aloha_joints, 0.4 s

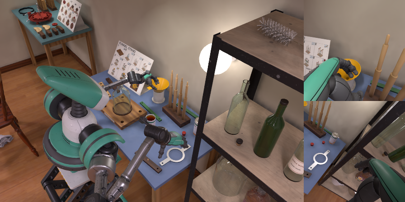R joints 83 129 -39 140 -66 71 -159, 296 -360 1124, 0 0 -100, 100 -1 0, 96, tips 15 -12 123, 21 106 124, 4 106 125, -13 107 122, -28 104 102. L joints 49 35 -33 103 16 -74 89, 660 191 969, 48 -40 -79, -73 -67 -10, 40, tips 15 -19 124, 24 -74 125, 6 -75 125, -10 -40 66, -22 -39 59. Torso joints 228. Base. Camera -221 -877 2045, 47 59 -66, 79 -62 1
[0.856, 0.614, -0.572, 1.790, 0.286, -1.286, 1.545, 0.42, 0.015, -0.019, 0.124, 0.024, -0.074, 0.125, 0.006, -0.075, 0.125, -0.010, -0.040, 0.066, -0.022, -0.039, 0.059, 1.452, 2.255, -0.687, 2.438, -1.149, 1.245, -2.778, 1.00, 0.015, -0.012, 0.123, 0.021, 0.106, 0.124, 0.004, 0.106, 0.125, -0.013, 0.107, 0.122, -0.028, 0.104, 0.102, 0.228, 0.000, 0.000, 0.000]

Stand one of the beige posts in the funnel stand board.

[0.752, 0.465, -0.582, 1.650, -0.028, -1.094, 1.899, 0.33, 0.015, -0.020, 0.124, 0.024, -0.074, 0.125, 0.006, -0.073, 0.126, -0.010, -0.041, 0.066, -0.021, -0.039, 0.060, 1.452, 2.254, -0.686, 2.437, -1.149, 1.245, -2.778, 1.00, 0.015, -0.012, 0.123, 0.021, 0.106, 0.124, 0.004, 0.106, 0.125, -0.013, 0.107, 0.122, -0.028, 0.104, 0.102, 0.228, 0.000, 0.000, 0.000]
